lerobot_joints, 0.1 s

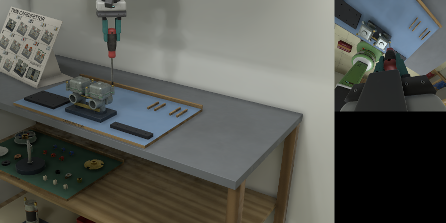R joints -45 84 87 124 -87 -96 -124, 656 -94 303, 0 0 -100, 71 -70 0, 31. Torso joints 593. Base. Camera -581 -1080 705, 78 48 -39, 53 -85 2
{"j1.pos": -44.5, "j2.pos": 84.1, "j3.pos": 87.3, "j4.pos": 123.8, "j5.pos": -86.6, "j6.pos": -95.6, "j7.pos": -124.2, "grip.pos": 33, "t1.pos": 592.8, "forward.pos": 0.0, "left.pos": 0.0, "turn_left.pos": 0.0}

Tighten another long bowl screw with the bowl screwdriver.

{"j1.pos": -44.6, "j2.pos": 83.8, "j3.pos": 87.7, "j4.pos": 123.7, "j5.pos": -86.1, "j6.pos": -95.5, "j7.pos": -124.3, "grip.pos": 23, "t1.pos": 592.8, "forward.pos": 0.0, "left.pos": -0.2, "turn_left.pos": 0.0}
